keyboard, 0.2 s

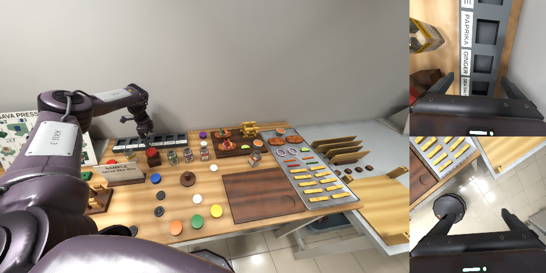R 580 351 32, 0 100 0, 94 0 -34, 110. L -323 563 561, 0 100 0, -12 0 99, 110. Base. Head 20 44. Camera 620, 0 70 71, 100 0 0

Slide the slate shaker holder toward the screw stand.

L> a4 f19 w1
